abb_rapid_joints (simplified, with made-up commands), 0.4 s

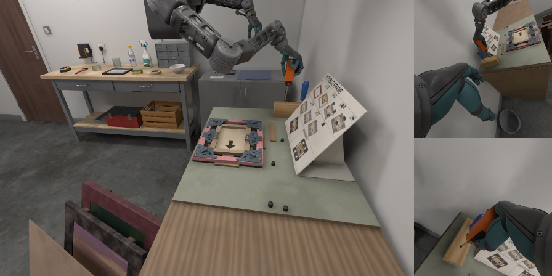R joints 49 20 -63 96 20 -84 61, 575 -25 1089, 0 0 -100, 100 -1 0, 36, tips 15 21 124, 24 72 126, 6 72 125, -10 43 56. L joints 61 106 -71 122 120 -50 -51, 378 400 1196, 1 0 -100, -57 82 -1, 80, tips 14 0 125, 23 -94 126, 6 -94 125, -10 -40 66. Torso joints 550. Base. Camera 402 -1187 1392, -20 83 -52, 98 20 -5
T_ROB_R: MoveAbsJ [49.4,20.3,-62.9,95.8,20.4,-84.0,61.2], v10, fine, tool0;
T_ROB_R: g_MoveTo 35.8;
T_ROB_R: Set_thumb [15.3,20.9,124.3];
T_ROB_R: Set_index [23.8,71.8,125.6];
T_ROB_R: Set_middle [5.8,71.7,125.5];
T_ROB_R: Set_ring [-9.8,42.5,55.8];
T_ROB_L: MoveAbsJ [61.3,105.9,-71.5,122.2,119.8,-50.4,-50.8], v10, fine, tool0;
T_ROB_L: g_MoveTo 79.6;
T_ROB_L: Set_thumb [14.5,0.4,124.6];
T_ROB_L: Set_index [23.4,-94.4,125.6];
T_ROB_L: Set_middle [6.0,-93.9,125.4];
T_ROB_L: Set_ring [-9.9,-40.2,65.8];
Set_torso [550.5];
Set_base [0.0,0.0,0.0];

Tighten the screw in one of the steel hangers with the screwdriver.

T_ROB_R: MoveAbsJ [51.2,20.2,-61.2,97.6,22.1,-87.2,60.2], v80, fine, tool0;
T_ROB_R: g_MoveTo 21.2;
T_ROB_R: Set_thumb [18.2,54.8,112.4];
T_ROB_R: Set_index [21.8,53.0,120.6];
T_ROB_R: Set_middle [5.4,54.0,119.2];
T_ROB_R: Set_ring [-9.8,41.7,56.3];
T_ROB_L: Set_thumb [14.4,-0.4,124.6];
T_ROB_L: Set_index [23.4,-94.6,125.6];
T_ROB_L: Set_middle [6.0,-94.1,125.4];
T_ROB_L: Set_ring [-9.9,-40.1,65.1];
